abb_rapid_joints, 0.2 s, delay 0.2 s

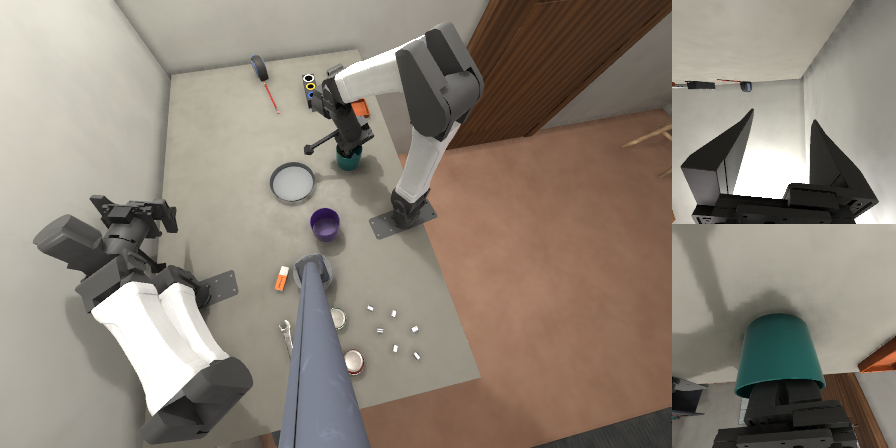R joints 21 7 122 59 111 109, 315 -228 15, 2 -38 -93, 100 5 0, 0. L joints -24 -75 164 25 56 -30, 275 311 108, 92 -20 -34, 30 92 26, 75. Camera -108 -20 619, 34 -13 -93, -36 -93 0
T_ROB_R: MoveAbsJ [20.7,6.5,121.7,58.8,111.1,109.4], vmax, fine, tool0;
T_ROB_R: g_MoveTo 0.0;
T_ROB_L: MoveAbsJ [-23.7,-75.0,164.2,25.2,56.3,-29.9], vmax, fine, tool0;
T_ROB_L: g_MoveTo 75.0;

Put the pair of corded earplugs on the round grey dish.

T_ROB_R: MoveAbsJ [20.7,4.4,117.6,68.4,110.5,109.7], vmax, fine, tool0;
